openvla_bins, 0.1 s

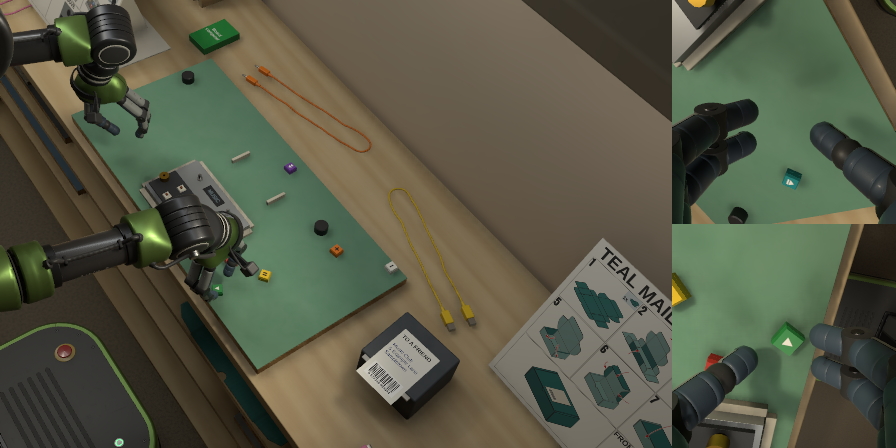R -198 93 1352, -11 59 80, -60 60 -52, 33, tips 0 -25 145, 12 24 147, -12 24 147. L -386 -178 1481, 19 53 83, -98 5 19, 33, tips 0 25 145, 12 -24 147, -12 -25 147. Base. Camera 1215, 10 -59 -80

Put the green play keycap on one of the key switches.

128 128 128 128 128 128 66 128 128 128 128 128 128 128 128 128 124 124 132 127 133 159 67 128 128 128 128 128 128 128 128 128 128 128 128
